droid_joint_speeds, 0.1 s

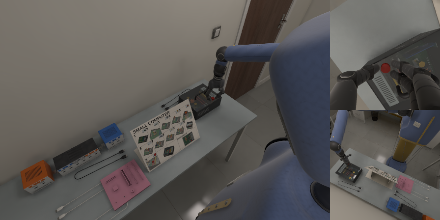R joints 82 73 -103 88 -69 -2 51, 655 -697 122, 0 0 -100, 59 81 -1, 28, tips 0 -26 177, 15 24 178, -15 24 178. Torso joints 850. Base. Camera 135 196 1065, 52 -42 -74, -65 -76 -3

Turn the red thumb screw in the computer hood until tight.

[0.07, -0.01, -0.06, -0.01, -0.02, 0.02, -1.82, 0.82, 0.000, 0.000, 0.000, 0.000, 0.000, 0.000, 0.000, 0.000, 0.000, -0.014, 0.000, 0.000, 0.00]
